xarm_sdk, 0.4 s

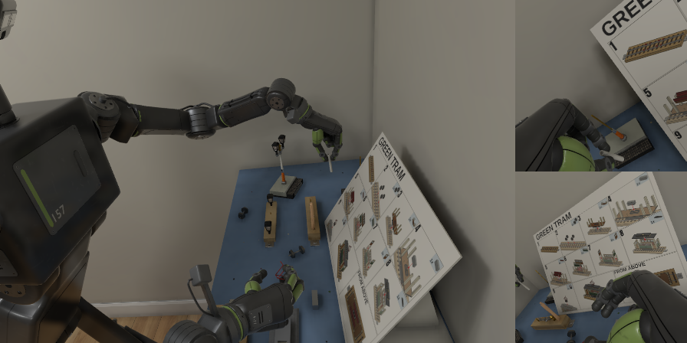R 462 -8 130, -4 94 -35, 100 5 0, 30, tips 15 24 124, 24 69 125, 6 69 126, -10 40 66, -21 39 59. L 582 384 171, 6 1 -100, -99 -15 -6, 0, tips 15 -35 124, 17 -53 125, 6 -44 69, -10 -41 61, -21 -40 55. Base. Camera 571 -480 635, -20 85 -49, 98 14 -14
right.set_servo_cartesian([462.3, -7.5, 130.2, -179.8, -69.5, 92.6])
right.set_gripper_position(266)
right.move_thumb(15.0, 24.1, 124.0)
right.move_index(24.1, 68.9, 125.1)
right.move_middle(6.4, 69.5, 125.5)
right.move_ring(-10.0, 40.3, 65.6)
right.move_little(-21.3, 38.7, 59.1)
left.set_servo_cartesian([582.0, 384.5, 171.3, -176.6, 0.0, -81.5])
left.set_gripper_position(0)
left.move_thumb(15.0, -34.6, 124.4)
left.move_index(16.5, -52.7, 124.8)
left.move_middle(6.5, -44.1, 68.6)
left.move_ring(-9.5, -41.4, 61.2)
left.move_little(-21.2, -40.1, 55.3)
base.move(0.0, 0.0, 0.0)

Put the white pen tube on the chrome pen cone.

right.set_servo_cartesian([462.0, -7.6, 130.3, -179.9, -69.6, 92.7])
right.set_gripper_position(268)
right.move_thumb(15.0, 24.2, 124.0)
right.move_index(23.9, 68.5, 125.1)
right.move_middle(6.3, 69.4, 125.6)
right.move_ring(-10.0, 40.1, 65.3)
right.move_little(-20.9, 38.8, 59.1)
left.set_servo_cartesian([652.3, 406.2, 212.7, -176.6, 0.1, -81.5])
left.move_thumb(15.2, -37.3, 122.9)
left.move_index(16.9, -49.4, 123.7)
left.move_middle(6.5, -44.0, 68.5)
left.move_ring(-9.6, -41.5, 61.0)
left.move_little(-20.9, -40.1, 55.3)
